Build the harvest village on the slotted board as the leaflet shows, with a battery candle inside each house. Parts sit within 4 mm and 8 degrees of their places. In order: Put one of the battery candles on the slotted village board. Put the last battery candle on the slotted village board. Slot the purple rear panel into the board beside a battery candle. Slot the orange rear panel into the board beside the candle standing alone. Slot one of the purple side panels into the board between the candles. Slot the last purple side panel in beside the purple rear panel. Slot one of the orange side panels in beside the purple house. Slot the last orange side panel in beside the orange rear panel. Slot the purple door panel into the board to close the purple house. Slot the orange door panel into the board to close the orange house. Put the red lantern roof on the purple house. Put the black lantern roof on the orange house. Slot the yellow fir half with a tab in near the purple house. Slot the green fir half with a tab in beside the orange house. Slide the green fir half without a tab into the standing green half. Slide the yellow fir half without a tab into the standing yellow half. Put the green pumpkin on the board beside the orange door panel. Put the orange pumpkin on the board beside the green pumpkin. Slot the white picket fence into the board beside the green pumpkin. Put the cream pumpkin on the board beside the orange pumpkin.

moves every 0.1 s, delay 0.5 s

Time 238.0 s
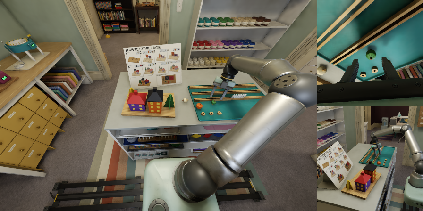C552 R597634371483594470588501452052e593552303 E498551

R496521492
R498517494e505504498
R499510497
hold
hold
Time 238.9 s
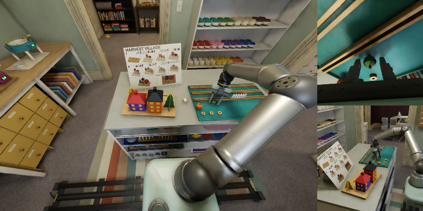C552 R595643368485594469589499455042e595554303 E498551

hold
hold
hold
R495487500
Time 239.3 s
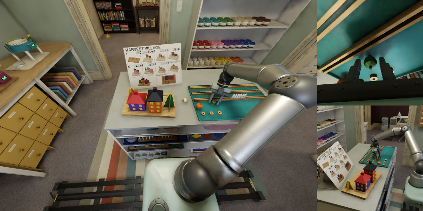C552 R595643368485594469589499455029e595554303 E498551

R486476501500499500500
R470479502500498499500
R456489504500498500500e484488502
R448492505500498500500e485491504
R448493504500498500500
R448493504500498501500
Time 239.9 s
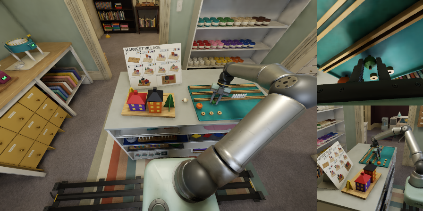C552 R594641368485594469589500455028e594553302 E498551

R448493504500498501500
R448493505500497501500e483496510
R448492505e484498511
R449493504500498500500e482499512
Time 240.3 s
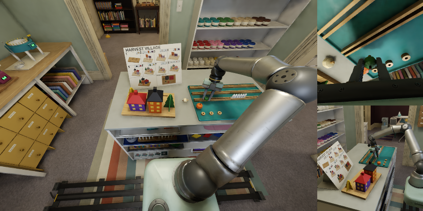C552 R577634369487594469591499458028e587547303 E498551

R448493504500497500500e481499513
R449493505e481500514
R449493505500498501500e480502514
R448493504500497501500e479503515
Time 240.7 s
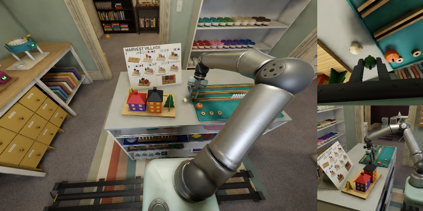C552 R554631371487594468592499462028e579544307 E498551

R449496504e479505516
R459509504500498500500e483508517
R471523503e489512517
R485526501
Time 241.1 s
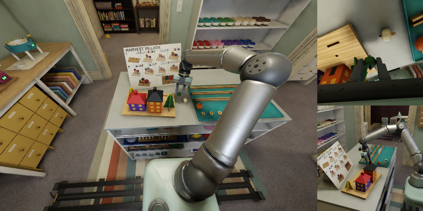C552 R531628373489594468594499465028e570544313 E498551

R496522500
R500512500
R500504500
hold
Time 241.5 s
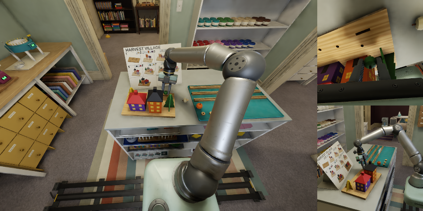C552 R510628375490594467595499468028e561547321 E498551

hold
hold
hold
R500502501
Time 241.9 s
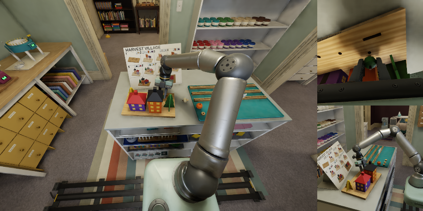C552 R506637375489594467595500468028e560550325 E498551

R500505501
R500507501
R500507500
R500508500
R500509500501500500500
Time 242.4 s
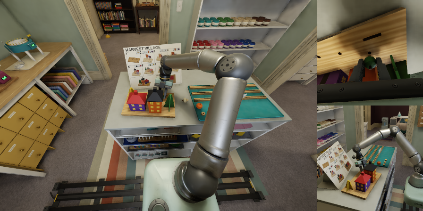C552 R506637376489594467595500468028e560550325 E498551

R500506500
hold
hold
R500500500500500500510
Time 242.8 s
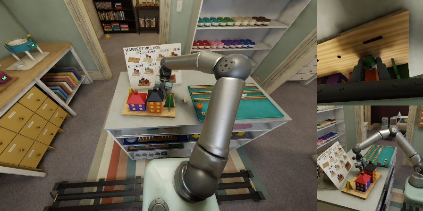C552 R506640376489594467595500468028e560551326 E498551

hold
hold
hold
R501497500
R501483500
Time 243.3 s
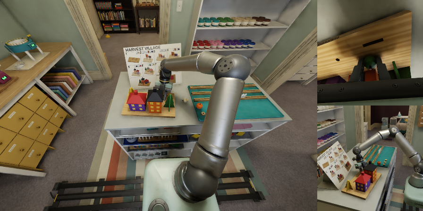C552 R506642376489594468595500468028e560552326 E498551

R503467499e502489489
R511458497
R519458495500501500526
R521468494501504499500
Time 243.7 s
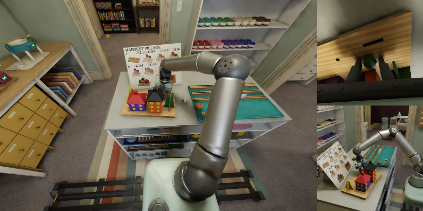C552 R506642376489594468595500469038e560552326 E498551

R522481494502509498500
R523491495503513496500
R524495495504516495500
R527498494504517496500e503486475
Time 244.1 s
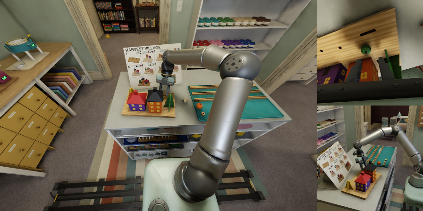C552 R509628375489594468595500468038e561547321 E498551

R532500493504517496500e504486474
R537502492504518495500e501486472
R538503491504518495500
R540504490505517495500
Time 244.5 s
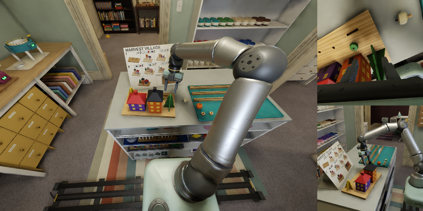C552 R519620372489596474589498454064e562539310 E498551

R540504490505517495500
R540503490504517495500
R540503491504517495500
R538503491505516495500
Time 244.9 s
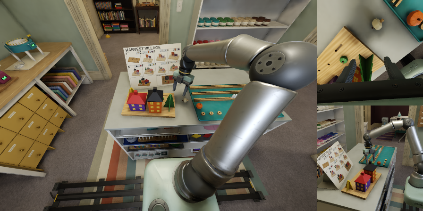C552 R534620369490598483572496431064e563532299 E498551

R536504492504515495500e497495486
R529506493503513496500e501498491
R521510495503510497500
R512518497502506498500
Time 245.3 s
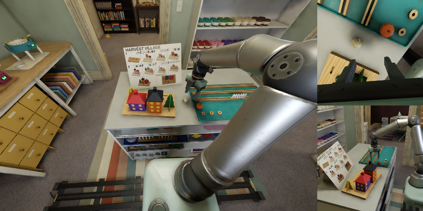C552 R552622365494600493551497414064e560527287 E498551

R506523499
R503516499
hold
hold
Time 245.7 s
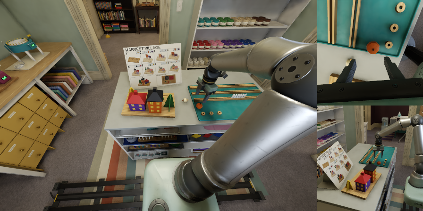C552 R566624361499600499532500405064e559525281 E498551

hold
R500505500499493500490
R499511499499488500500
R499518499500490500500
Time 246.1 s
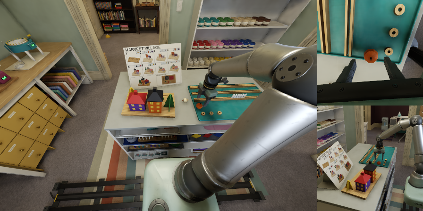C552 R569631360500600500528500404064e561526283 E498551

R499521499500495500500
R500521500
R500517500
R500509500
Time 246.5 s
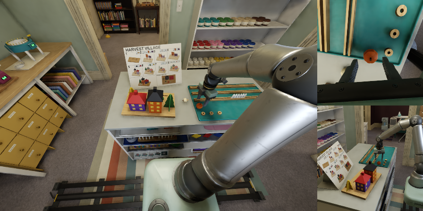C552 R569633360500600500535500406054e562526284 E498551

hold
hold
hold
hold
